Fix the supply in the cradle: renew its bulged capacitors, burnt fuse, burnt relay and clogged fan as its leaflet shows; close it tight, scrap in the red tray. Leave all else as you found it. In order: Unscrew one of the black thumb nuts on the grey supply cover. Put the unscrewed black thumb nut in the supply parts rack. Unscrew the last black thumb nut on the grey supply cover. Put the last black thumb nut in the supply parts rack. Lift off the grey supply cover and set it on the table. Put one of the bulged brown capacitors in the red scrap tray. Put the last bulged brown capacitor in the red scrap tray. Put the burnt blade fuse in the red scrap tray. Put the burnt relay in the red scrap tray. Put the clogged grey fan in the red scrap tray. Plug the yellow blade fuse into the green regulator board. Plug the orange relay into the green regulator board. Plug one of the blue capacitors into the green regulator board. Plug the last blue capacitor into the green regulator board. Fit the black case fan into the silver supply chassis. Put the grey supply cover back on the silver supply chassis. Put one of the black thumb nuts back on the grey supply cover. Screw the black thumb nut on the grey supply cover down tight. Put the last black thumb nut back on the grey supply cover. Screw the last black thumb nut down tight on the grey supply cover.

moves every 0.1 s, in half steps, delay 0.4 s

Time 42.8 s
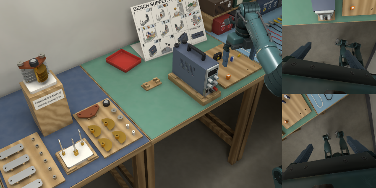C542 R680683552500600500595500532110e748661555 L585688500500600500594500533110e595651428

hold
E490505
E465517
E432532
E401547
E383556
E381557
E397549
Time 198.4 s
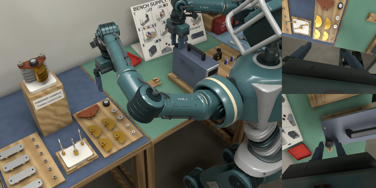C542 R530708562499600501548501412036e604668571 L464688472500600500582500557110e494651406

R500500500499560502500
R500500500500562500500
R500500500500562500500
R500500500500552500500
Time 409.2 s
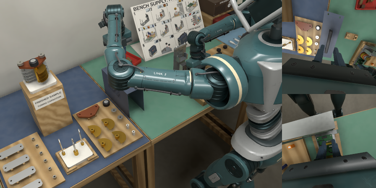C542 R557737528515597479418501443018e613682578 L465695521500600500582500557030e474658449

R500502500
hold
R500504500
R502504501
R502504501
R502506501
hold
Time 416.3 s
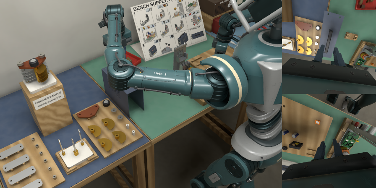C542 R580727552489599500471497404026e655674585 L465695521500600500582500557030e474658449

R522510503496468519500
R522512503496468519500
R520512502495468521500
R520512502494468520500
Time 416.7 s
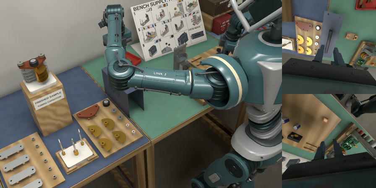C542 R584727555478598501493499400026e666674582 L465695521500600500582500557030e474658449

R523510502494468520500
R526512501495468521500
R525512503495468521500
R524514504495470518500
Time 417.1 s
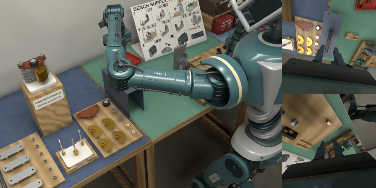C542 R589730556463592489521497402026e686675573 L465695521500600500582500557030e474658449

R520520502496474517500
R516528499498478513500
R509536497497486508500
R505540493497492505500
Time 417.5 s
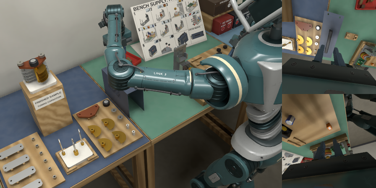C542 R595732556453585475544498410026e696673566 L465695521500600500582500557030e474658449

R503534495498496503500
R504524498499498502500
R502512497
R501504498
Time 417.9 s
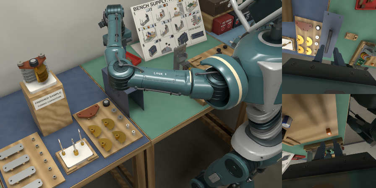C542 R598739556450580467556500417026e697675565 L465695521500600500582500557030e474658449

hold
hold
R497502501500498500503
R496506499500494500500
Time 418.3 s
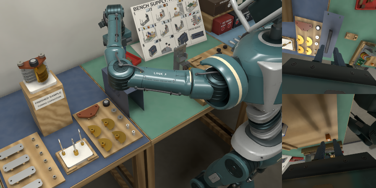C542 R598743555449579465557500418026e697676565 L465695521500600500582500557030e474658449

R494508498500490500495
R494508498500490500500
R494510498500490500500
R494510498500490500500
R495510497500492500500e488500511
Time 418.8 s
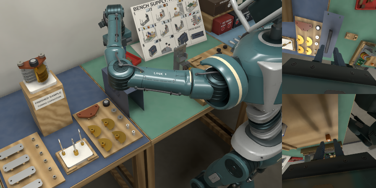C542 R598744555451579463559500420028e695677566 L465695521500600500582500557030e474658449

R495508497
R495508497500498500500
R496510495
R496510495
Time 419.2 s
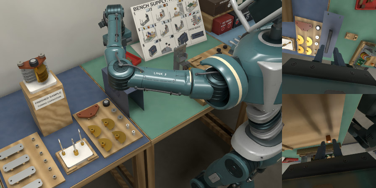C542 R596746554454579460565500424023e692678568 L465695521500600500582500557030e473658449

R493508495
R492508494
R493506495
hold
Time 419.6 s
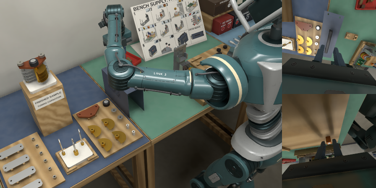C542 R595748553454579459567500425023e691679569 L465695521500600500582500557030e474658449

hold
hold
R500500500500500500477
hold
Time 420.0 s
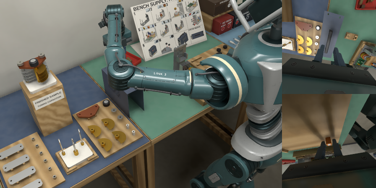C542 R594750553454579459566500425023e690680570 L465695521500600500582500557030e474658449

hold
hold
hold
hold
hold
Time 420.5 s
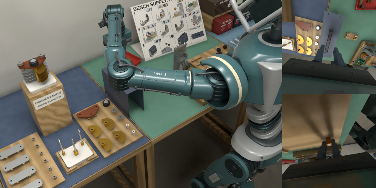C542 R594750553454579459566500425014e690680570 L465695521500600500582500557030e474658449

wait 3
R503492499
R503484499
R500478500
R497472501
R486466495500502500500
R475464487500506500500
